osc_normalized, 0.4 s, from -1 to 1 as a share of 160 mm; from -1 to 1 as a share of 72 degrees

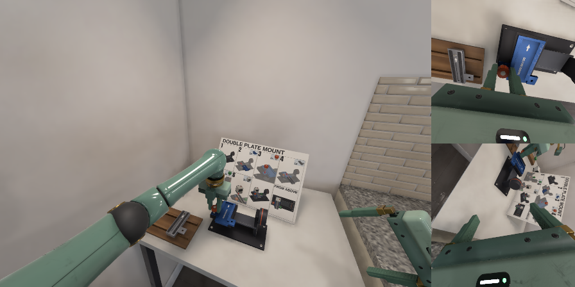R 471 -230 228, 42 61 -67, 53 43 73, 110. L 605 146 105, 1 0 -100, -16 -99 -1, 24. Base. Head 15 23. Camera 152 24 573, 89 23 -39, 25 -97 0

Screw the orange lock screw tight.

[0.000, 0.000, 0.000, 0.000, 0.000, 0.000, -1.00, 0.005, 0.005, -0.001, 0.001, 0.005, -0.525, 0.77, 0.000, 0.000, 0.000, 0.000, 0.000]
